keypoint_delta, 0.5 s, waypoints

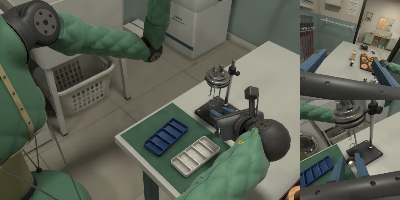R 172 614 600, -29 46 84, 95 0 32, 24. L 195 306 918, 76 7 -64, -64 0 -77, 110. Camera 698, -2 68 73, 100 2 0

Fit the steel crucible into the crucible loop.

R530499534484502487472502493 L499500500500499500501499500
